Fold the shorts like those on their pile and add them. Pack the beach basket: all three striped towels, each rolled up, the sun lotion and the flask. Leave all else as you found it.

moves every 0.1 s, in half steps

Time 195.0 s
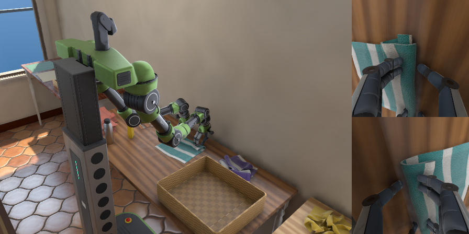C528 R544766656476595480427469439029t500476645i512523646m488523646e495706586 L514766683476595480573531561029t500523645i512477647m488477646e436710647

Lt500501501
hold
Rt500505500i500496500m500495500 L496502498t500497501i500505500m500504500
R496500498 L494502495498500502500t500496500
R494500495498500502500t500505500i500495500 L492502495498500504500t500495500i500505500m500505500
R494500495t500505500i500495500m500495500 L492502495t500495500i500505500m500505500
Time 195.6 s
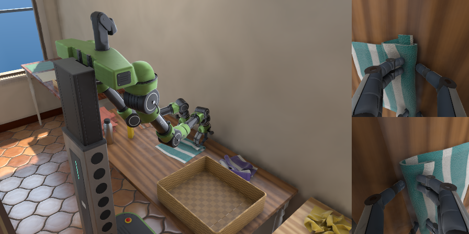C528 R544766656476595480427468439023t500480645i512521647m488520647e495706586 L513766683476595480572531561023t500520645i512480647m488479646e436710647

R494500495t500505500i500495500m500495500 L494500495t500496500i500505500m500505500
R494500495t500505500i500495500m500495500 L495500493500500500500t500496500i500505500m500505500
R493498493504500496500t500505500i500495500m500495500 L493498493502500496500t500495500i500506500m500505500
R493496493509500491500t500505500i500494500m500495500 L493496493507500491500i500506500m500505500
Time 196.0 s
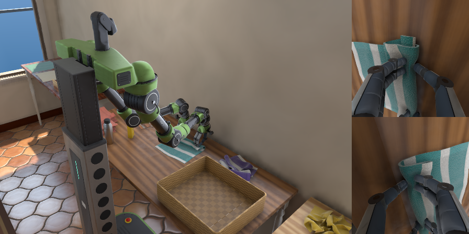C528 R543766655475595479427468439012t500487646i512516647m488516647e494707585 L513766682475595479572532561013t500515645i512485647m488484647e435711646

R491496493514500483500t500505500i500494500m500495500 L491494493514500483500t500495500i500506500m500506500
R491492493518500478500t500505500i500494500m500494500 L491492491518500478500t500495500i500507499m500506500
R493494493516500480500t500506499i500493499m500494499 L491494493518500480500t500494500i500508499m500507499
R494496495512500485500t500502499i500492499m500493499 Lt500498499i500508499m500508499
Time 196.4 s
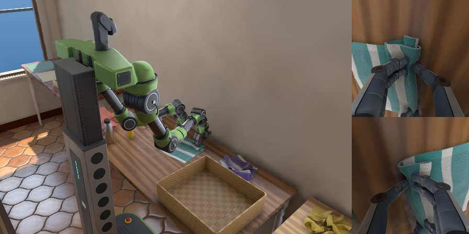C528 R542765655483598486425478437007t500489647i512513648m488513647e489712579 L512765682483598486574522563008t500512646i512488648m488487648e428715642

Ri500496499m500493499 L496498498i500508499m500508499
Rm500493499 Li500504498m500508498
R500500500m500493499 L500500500500500498500m500506498
Rt500504498i500495498m500497498 Lt500487495i500511496m500509496
